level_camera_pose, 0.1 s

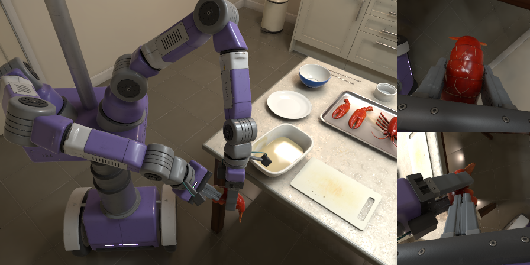R 43 722 457, 62 78 11, -55 53 -64, 1. L 92 780 476, -7 93 -35, -4 -36 -93, 53. Camera 930, 0 72 69, 100 0 0
R511681364562578511445553436001 L523695369493593465496464407053

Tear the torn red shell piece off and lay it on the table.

R510679366561579508445549432000 L523695369493594466496465406044
